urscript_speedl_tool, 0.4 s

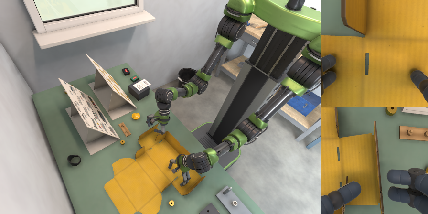R 24 910 599, -42 91 -4, -63 -26 73, 30, tips 0 -24 129, 12 23 131, -12 22 131. L 169 1009 366, -17 97 -16, -61 3 79, 97, tips 0 56 145, 12 -57 147, -12 -57 146. Base. Camera 1829, 6 76 64, 100 -8 0

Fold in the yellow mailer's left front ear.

speedl(in_tool([0.001, 0.000, -0.005, 0.00, 0.00, 0.00]), a=5) # right
rq_move(195) # right
set_thumb([0.000, 0.000, 0.000]) # right
set_index([0.000, 0.000, 0.000]) # right
set_middle([0.000, 0.000, 0.000]) # right
speedl(in_tool([0.000, 0.000, 0.000, 0.00, 0.00, 0.00]), a=5) # left
rq_move(55) # left
set_thumb([0.000, 0.000, 0.000]) # left
set_index([0.000, 0.000, 0.000]) # left
set_middle([0.000, 0.000, 0.000]) # left
set_base([0.000, 0.000, 0.000])
